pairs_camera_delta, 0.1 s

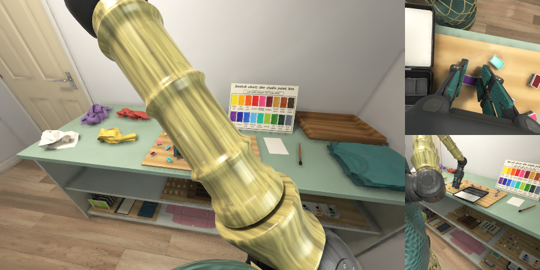R -113 91 774, -10 95 29, -96 -17 22, 29. Base. Head -40 36. Camera 572, 0 -81 -59

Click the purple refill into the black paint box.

position x=+0 y=-9 z=-7 rotation rx=+0.1 ry=+0.0 rz=+0.0 grip=-10 | base forward=+0 left=+0 turn_left=+0.0
